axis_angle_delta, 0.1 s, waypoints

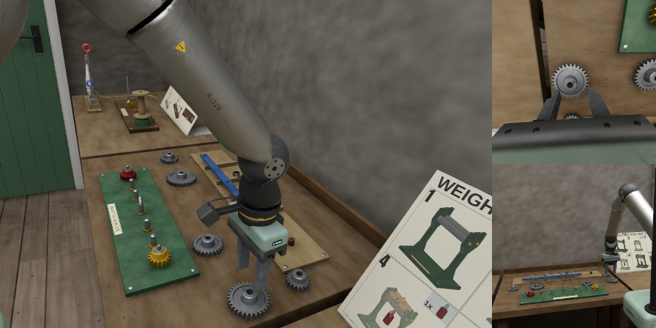R 504 128 64, 0 0 -100, -9 100 0, 46. Base. Camera 267 -260 496, 43 79 -44, 89 -44 7

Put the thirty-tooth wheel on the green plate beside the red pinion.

position: -0.3 -0.7 -2.4; rotation: 0.56 -0.55 -0.62 0.6; gripper: 4.1
base: 0.0 0.0 0.0
